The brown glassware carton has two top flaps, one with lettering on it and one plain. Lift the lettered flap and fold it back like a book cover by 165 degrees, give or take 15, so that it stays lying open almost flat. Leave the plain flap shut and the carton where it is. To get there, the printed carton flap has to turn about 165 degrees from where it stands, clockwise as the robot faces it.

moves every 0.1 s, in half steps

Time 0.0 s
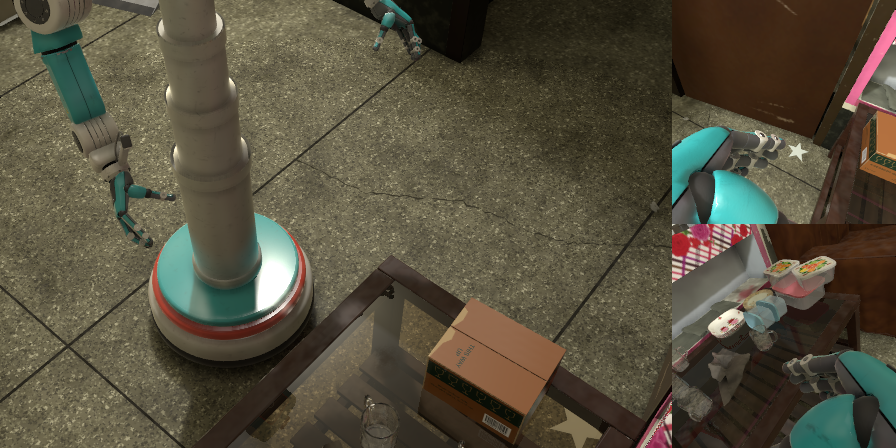C550 R440726443588540477463529412063t510492581i514569582m503570583r492570580l481569568e406663491 L532713528494556418405471487063t510508581i514431582m503430583r492430580l481431568e478663580

R499500502 L499500502
hold
R499506502e500506500 L499506502e500506500
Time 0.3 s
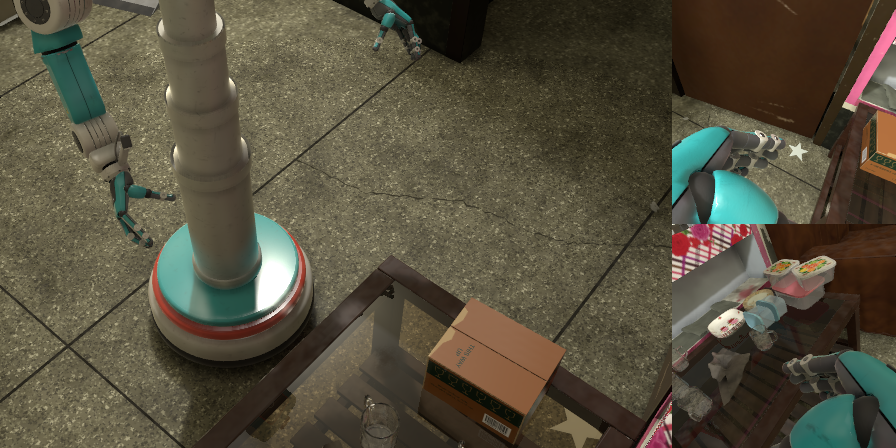C550 R440726443588540477463529412063t510492581i514569582m503570583r492570580l481569568e406663491 L532713529494556418405471487063t510508581i514431582m503430583r492430580l481431568e478663580

R499512502e500514500 L499512502e500514500
R500520500e500522500 L499520502e500522500
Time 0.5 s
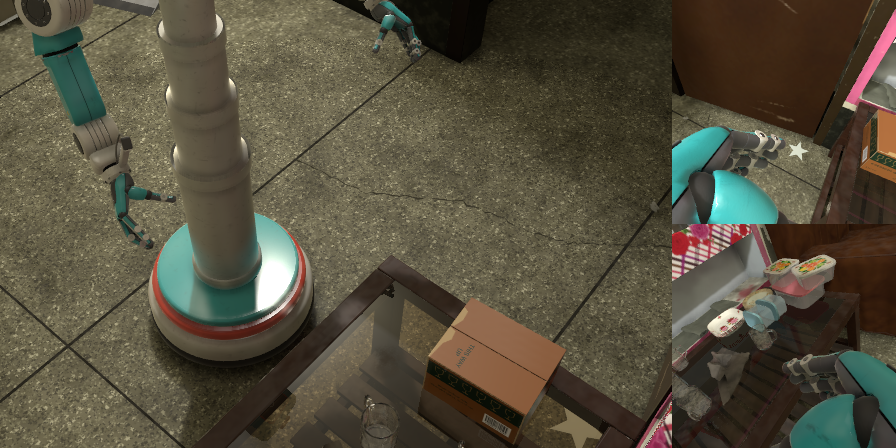C550 R440728444588540477463529412063t510492581i514569582m503570583r492570580l481569568e406664491 L532714529494556418405471487063t510508581i514431582m503430583r492430580l481431568e478664580

R499526502e500528500 L499526502e500528500
R499532502e498534499 L499532502e500534500
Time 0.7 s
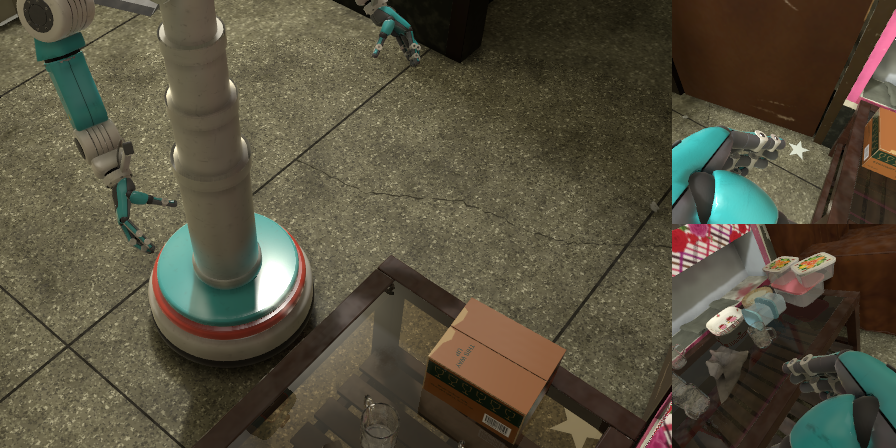C550 R440731444588540477463529412063t510492581i514569582m503570583r492570580l481569568e406667491 L532717529494556418405471487063t510508581i514431582m503430583r492430580l481431568e478667580

R497538500e498538499 L499538502e502538501
R497544500e504544498 L499544502e503542500
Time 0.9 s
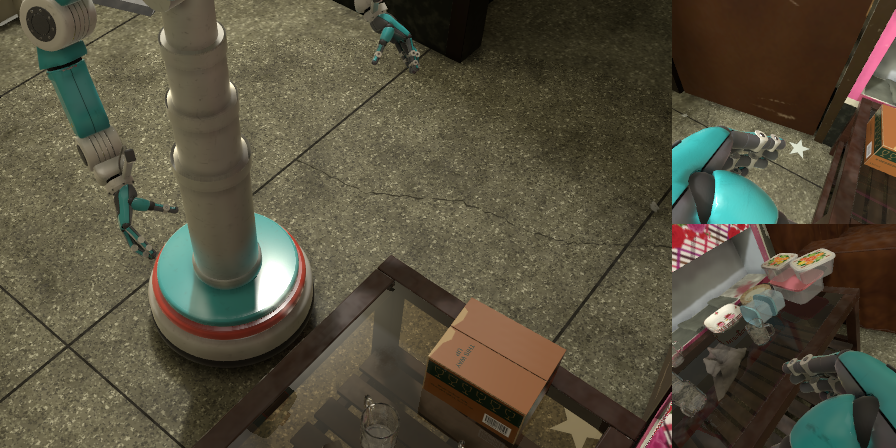C550 R440735444588541477463529412063t510492581i514569582m503570583r492570580l481569568e406671491 L532721529494556418405471487063t510508581i514431582m503430583r492430580l481431568e478671580

R499550502e511546493 L500548500e506542500
R500552500e516546490 L500552500e508542499
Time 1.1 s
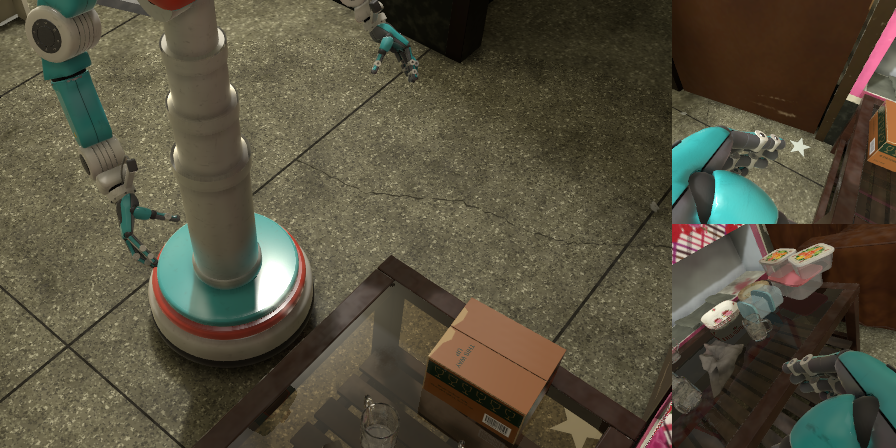C550 R440740444588540477464529412063t510492581i514569582m503570583r492570580l481569568e407676490 L532727529494557418405471487063t510508581i514431582m503430583r492430580l481431568e478676580

R500548500e511544493 L499548502e506542500
R499544502e505544497 L499544502e504542501
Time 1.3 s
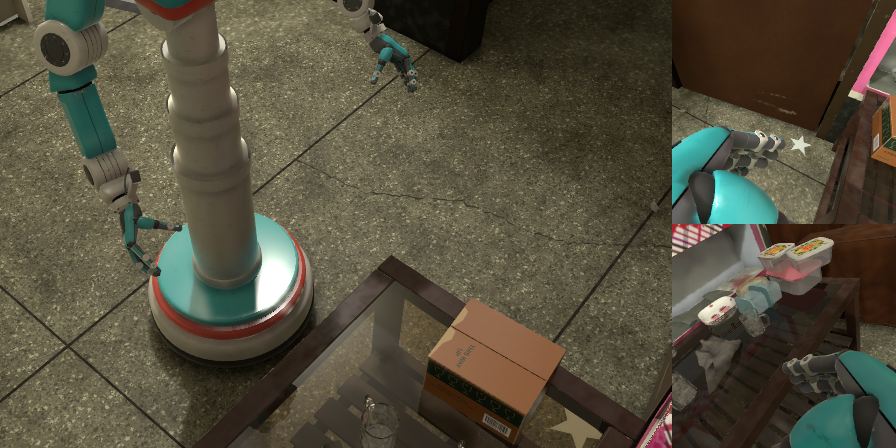C550 R440746443588540477463529412063t510492581i514569582m503570583r492570580l481569568e408681489 L532732528494556418405471487063t510508581i514431582m503430583r492430580l481431568e479680580

R499542502e500542500 L499542502e503542500
R499542502e499542502 L499542502e500542500
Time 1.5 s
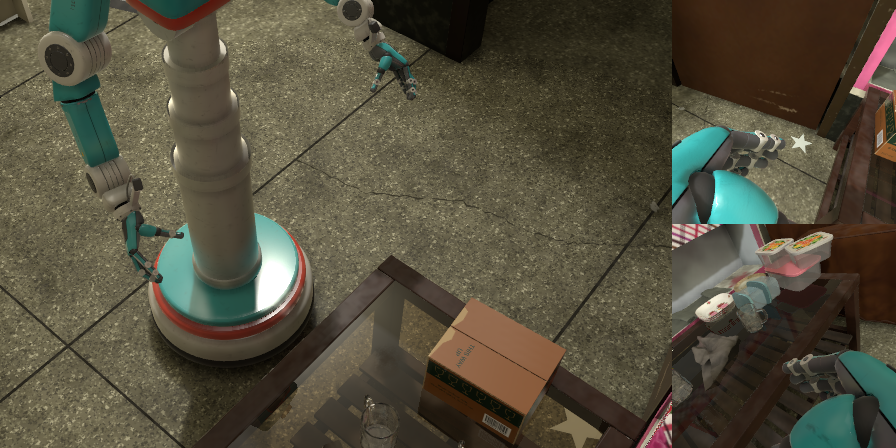C550 R440750444588540477464529412063t510492581i514569582m503570583r492570580l481569568e409685489 L532737529494556418405471487063t510508581i514431582m503430583r492430580l481431568e479685580

R499542502e500542500 L499542502e500542500
R499542502e501542498 L499542502e501542498
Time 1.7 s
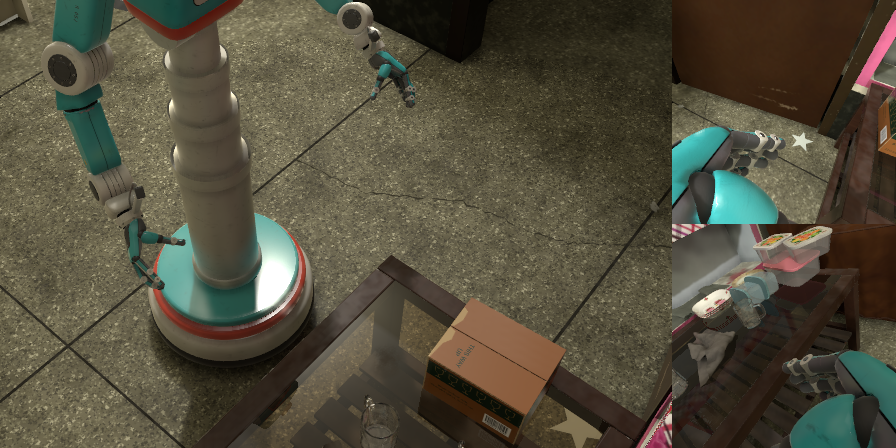C550 R440755444588540477463529412063t510492581i514569582m503570583r492570580l481569568e409690489 L532742529494556418405471487063t510508581i514431582m503430583r492430580l481431568e479689580

R497540500e498540499 L499540502e500542500
R497542500e500542500 L499542502e502542501
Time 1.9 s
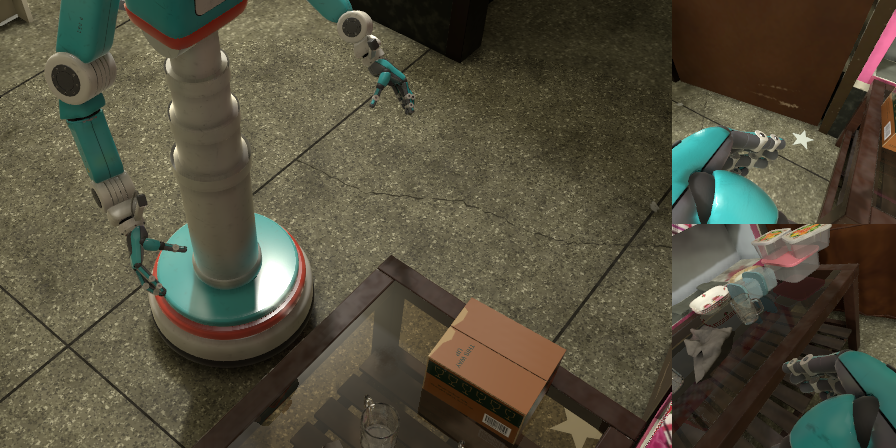C550 R440760444588540477464529412063t510492581i514569582m503570583r492570580l481569568e408694489 L532746529494556418405471487063t510508581i514431582m503430583r492430580l481431568e479694580

R499544502e504544498 L499544502e503542500
R500542500e501542498 L499542502e501542498
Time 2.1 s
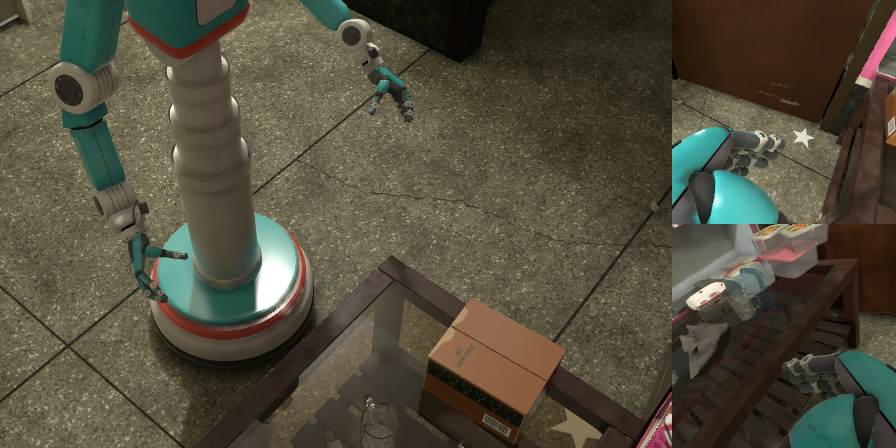C550 R440764444588541477463529412063t510492581i514569582m503570583r492570580l481569568e409699489 L532751529494557418405471487063t510508581i514431582m503430583r492430580l481431568e480698580

R500540500e497540500 L499540502e500542500
R499542502e500542500 L499542502e503542500
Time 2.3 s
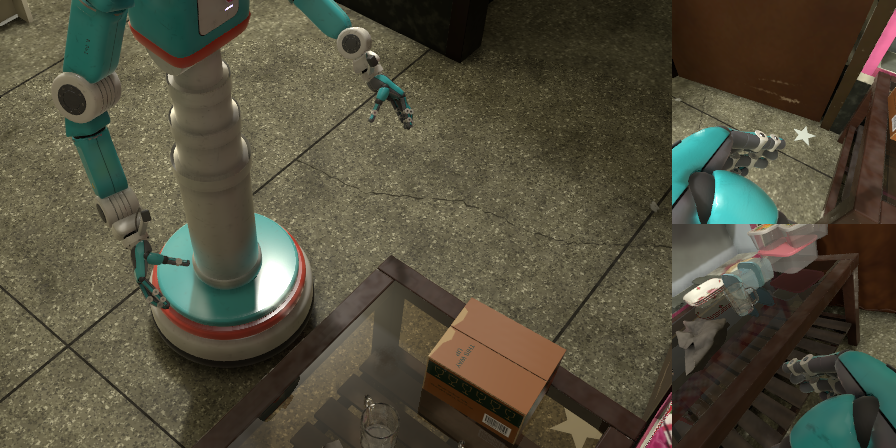C550 R440768444588540477464529412063t510492581i514569582m503570583r492570580l481569568e409704489 L532754529494556418405471487063t510508581i514431582m503430583r492430580l481431568e480703580

R499542502e500542500 L500542500e503542500
R499544502e503542497 L500544500e503542500
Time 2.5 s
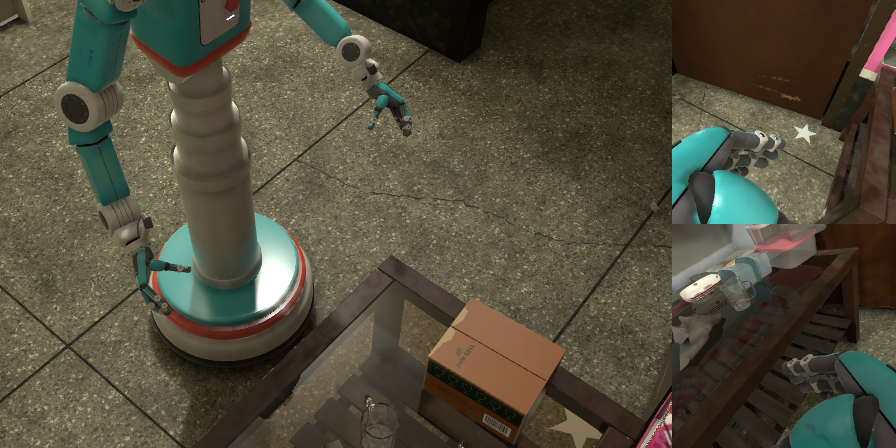C550 R440773444588540477463529412063t510492581i514569582m503570583r492570580l481569568e409708489 L532760529494556418405471487063t510508581i514431582m503430583r492430580l481431568e480707580

R499542502e501542498 L499542502e501542498
R500540500e500540500 L499540502e500540500
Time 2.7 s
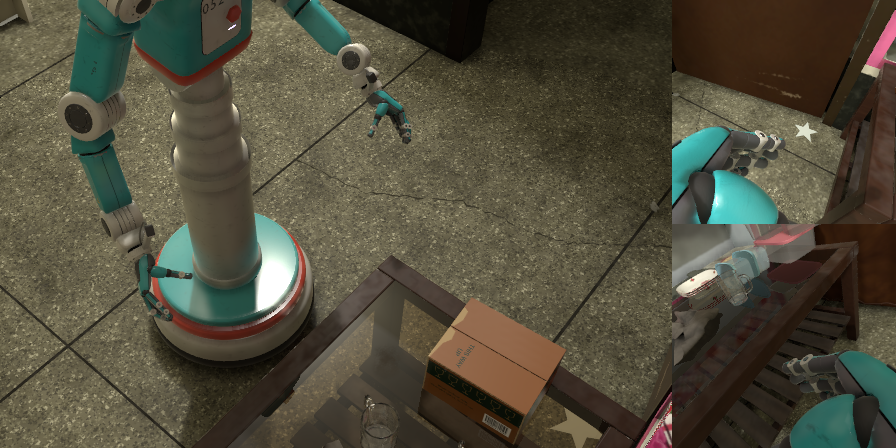C550 R440778444588541477463529412063t510492581i514569582m503570583r492570580l481569568e409713489 L532765529494556418405471487063t510508581i514431582m503430583r492430580l481431568e480712580

R500540500e497540500 L499538502e500540500
R499542502e501542498 L499542502e503542500
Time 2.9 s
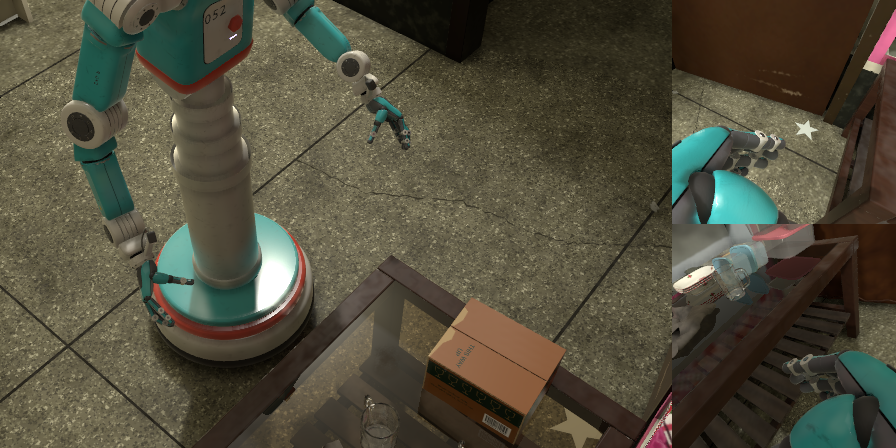C550 R440781444588541477463529412063t510492581i514569582m503570583r492570580l481569568e409717488 L532768529494556418405471487063t510508581i514431582m503430583r492430580l481431568e480716580

R499542502e501542498 L499542502e501542498
R500544500e503542497 L500544500e504542498
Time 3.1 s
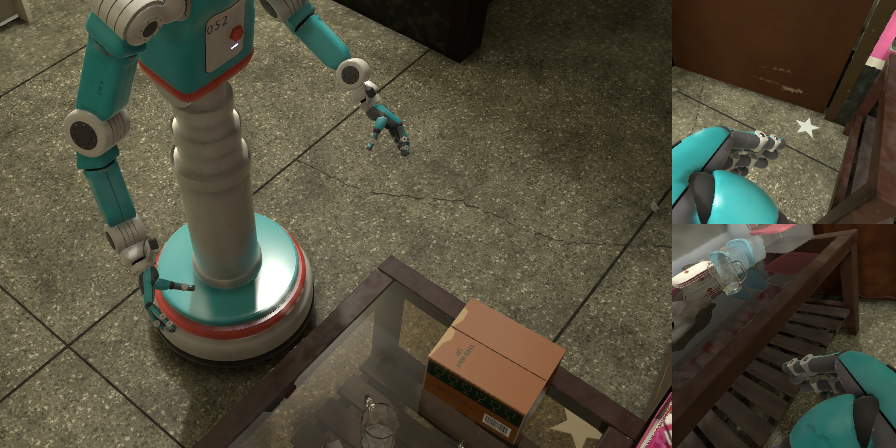C550 R440787444588540477463529412063t510492581i514569582m503570583r492570580l481569568e409722488 L532774529494556418405471487063t510508581i514431582m503430583r492430580l481431568e480721580

R498544499e503544497 L499544502e506542500
R497542500e499542502 L499542502e500542500
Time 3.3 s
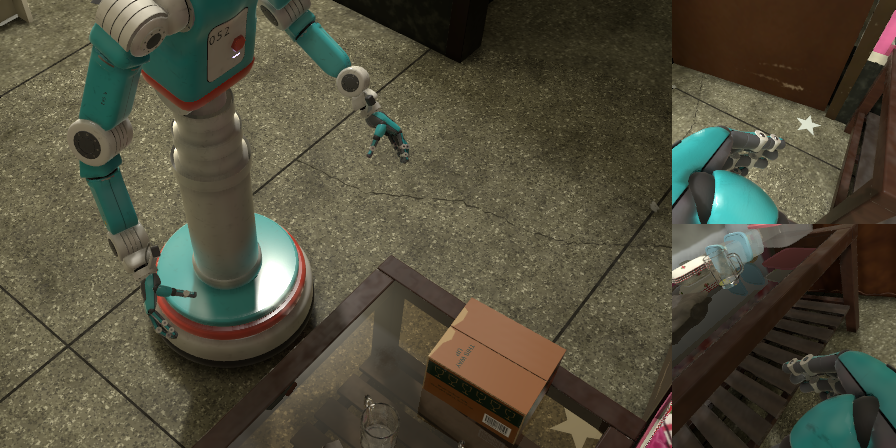C550 R440792444588541477463529412063t510492581i514569582m503570583r492570580l481569568e409727488 L532779529494556418405471487063t510508581i514431582m503430583r492430580l481431568e481725580

R499544502e503544500 L499544502e503542500
R499544502e504544498 L500544500e506542500
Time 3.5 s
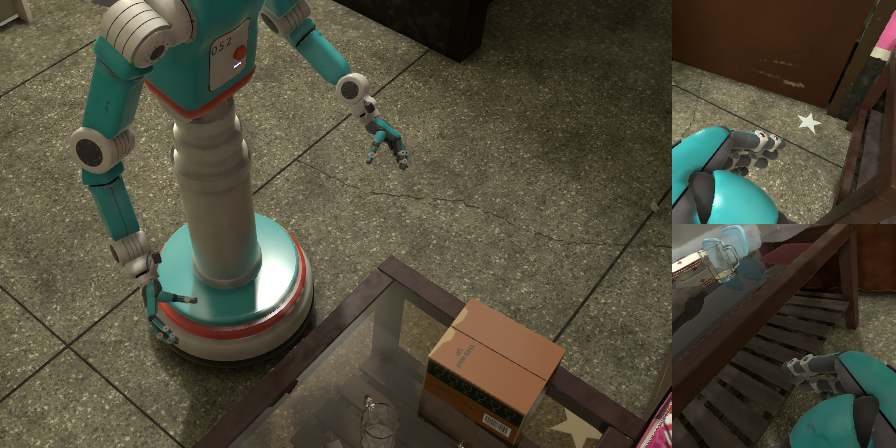C550 R439797444588541477463529412063t510492581i514569582m503570583r492570580l481569568e409731488 L532783529494556418405471487063t510508581i514431582m503430583r492430580l481431568e481730580

R500542500e503542497 L500542500e504542498
R500540500e498540499 L499540502e501540498
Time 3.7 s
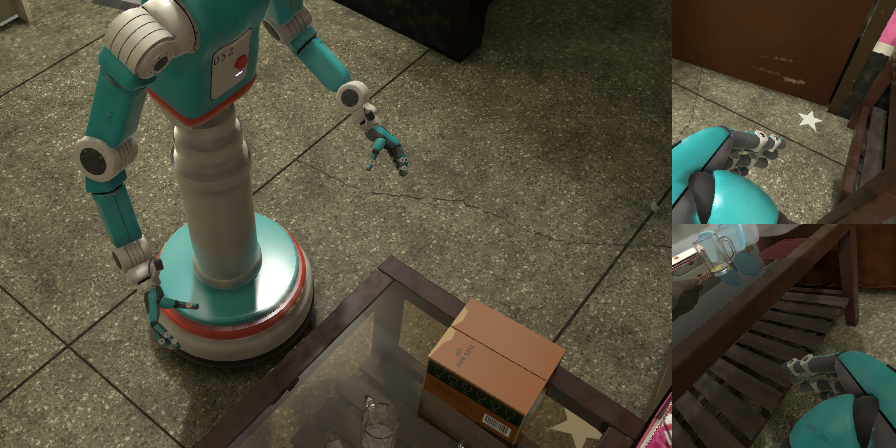C550 R439802444588541477463529412063t510492581i514569582m503570583r492570580l481569568e410736488 L532788529494556418405471487063t510508581i514431582m503430583r492430580l481431568e481734580

R500540500e497540500 L499540502e500540500
R499544502e503542497 L499544502e504542501
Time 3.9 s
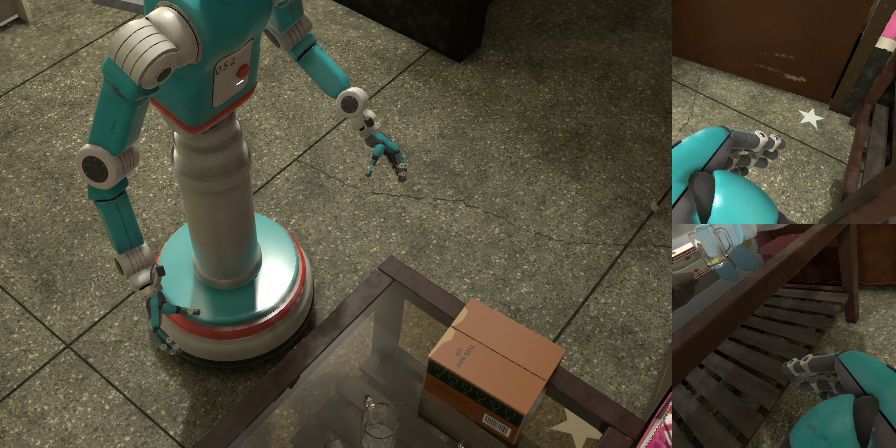C550 R440806444588540477464529412063t510492581i514569582m503570583r492570580l481569568e409740488 L532792529494556418405471487063t510508581i514431582m503430583r492430580l481431568e481738580

R499544502e503542497 L500544500e504542498
R500542500e503542497 L500542500e504540498
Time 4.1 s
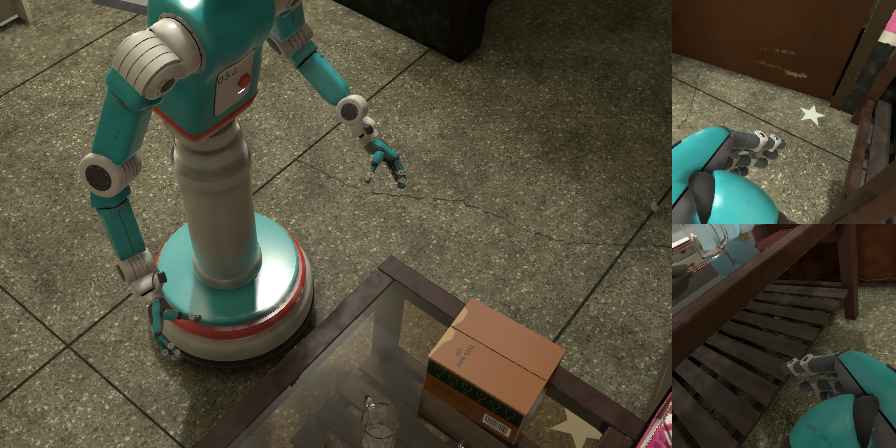C550 R440811444588540477463529412063t510492581i514569582m503570583r492570580l481569568e410745487 L532797529494556418405471487063t510508581i514431582m503430583r492430580l481431568e481743581

R500542500e501542498 L499540502e503540500
R499542502e500542500 L499540502e503540500
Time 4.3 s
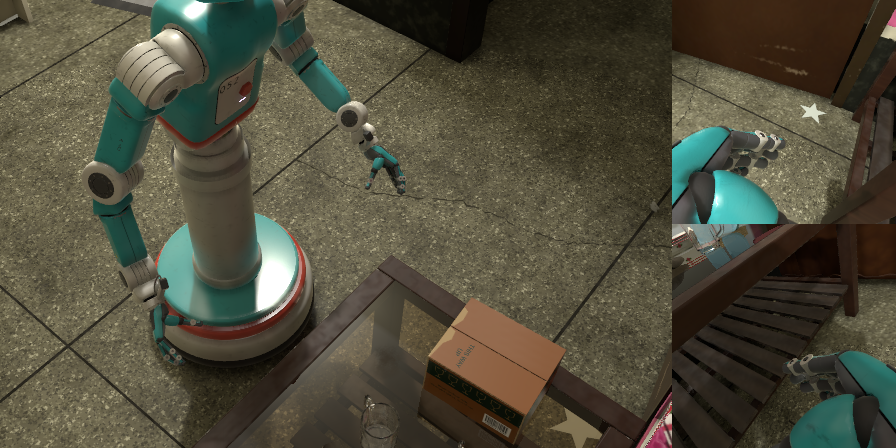C550 R440814444588541477463529412063t510492581i514569582m503570583r492570580l481569568e410749487 L532801529494556418405471487063t510508581i514431582m503430583r492430580l481431568e482747581

R499540502e499542502 L500540500e503540500
R500536500e496538502 L500536500e500540500
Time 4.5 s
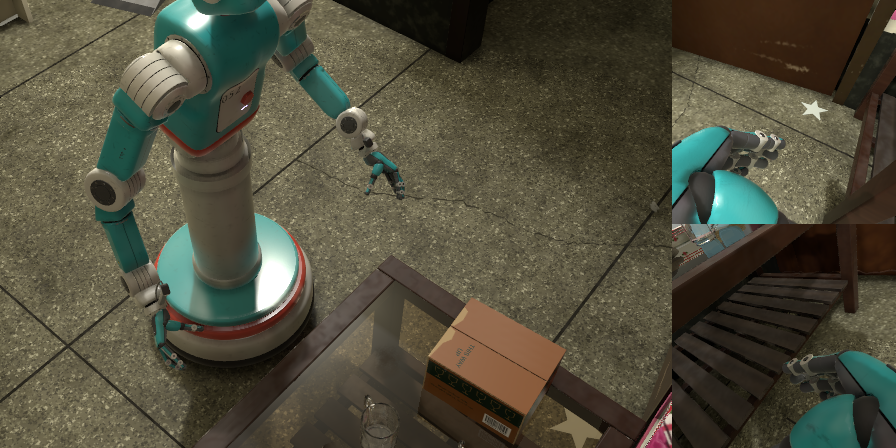C550 R439819444588541477464529412063t510492581i514569582m503570583r492570580l481569568e410754487 L532805529494556418405471487063t510508581i514431582m503430583r492430580l481431568e482752581

R500532500e490536502 L500532500e494540498
R500526500e492530503 L500526500e494534498
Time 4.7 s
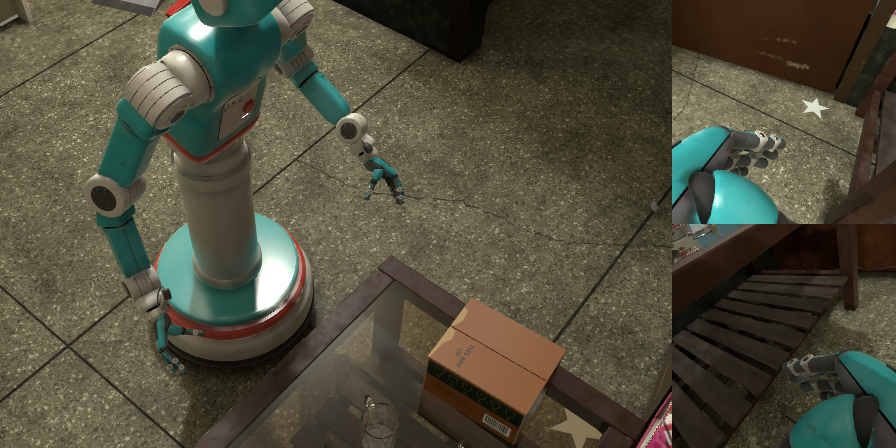C550 R440823444588541477463529412063t510492581i514569582m503570583r492570580l481569568e409758488 L532810529494556418405471487063t510508581i514431582m503430583r492430580l481431568e481756581

R500518500e496520502 L500518500e498522499
R500510500e501512498 L497512500e503512500
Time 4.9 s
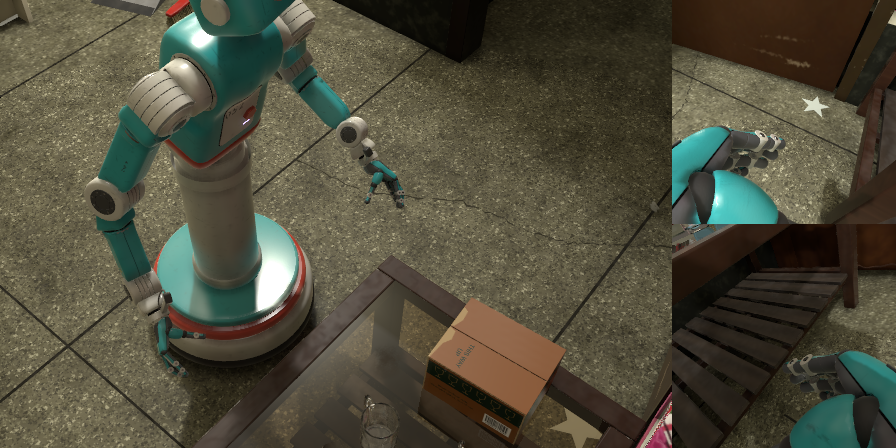C550 R440826443588540477463529412063t510492581i514569582m503570583r492570580l481569568e408760488 L533812529494556418405471487063t510508581i514431582m503430583r492430580l481431568e481759581

Re501506498
R500502500
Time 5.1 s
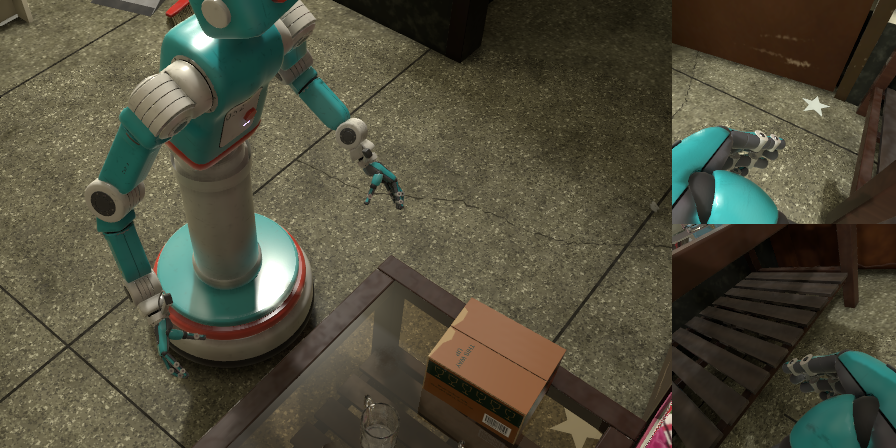C550 R440826443588540477464529412063t510492581i514569582m503570583r492570580l481569568e408761488 L532813529494556418405471487063t510508581i514431582m503430583r492430580l481431568e481759581

L500500500
hold
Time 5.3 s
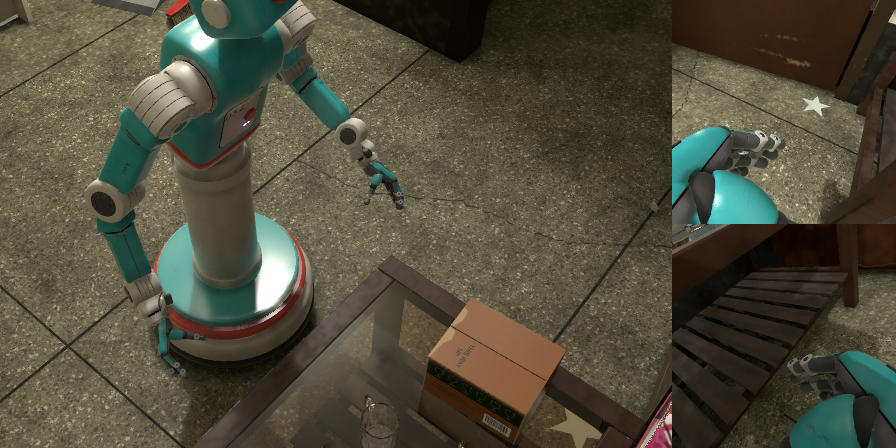C550 R440826443588540477464529412063t510492581i514569582m503570583r492570580l481569568e408761488 L532813529494556418405471487063t510508581i514431582m503430583r492430580l481431568e481759581

hold
hold
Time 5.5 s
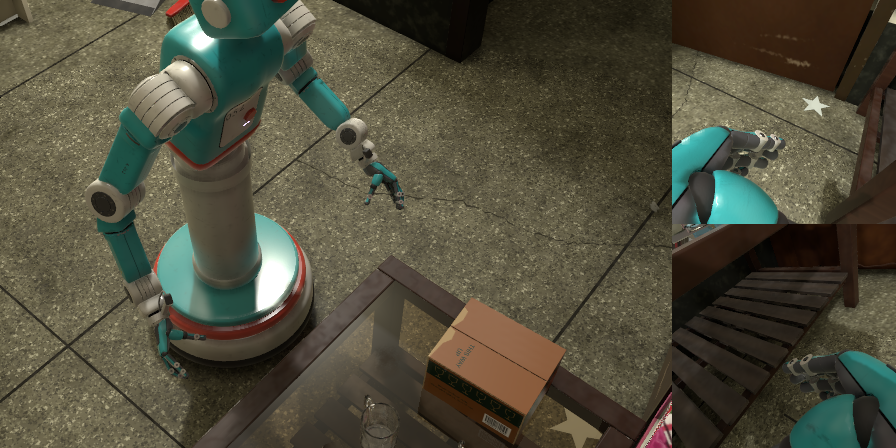C550 R440826443588540477464529412063t510492581i514569582m503570583r492570580l481569568e408761488 L532813529494556418405471487063t510508581i514431582m503430583r492430580l481431568e481759581

R499508502e503508500 L499508502e503508500
R497524503e503524500 L499524502e506520502
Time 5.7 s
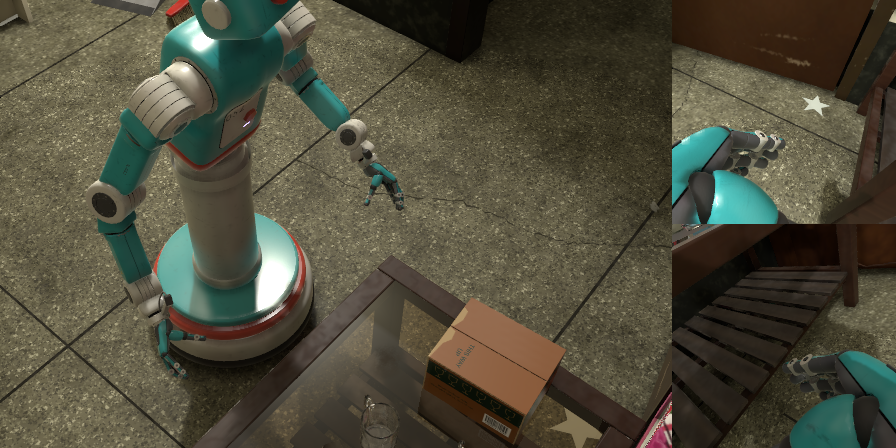C550 R440827443588540477463529412063t510492581i514569582m503570583r492570580l481569568e408761488 L532813529494556418405471487063t510508581i514431582m503430583r492430580l481431568e481760581

R499538502e503538497 L499540502e509534502
R499544502e504542495 L499544502e507540501
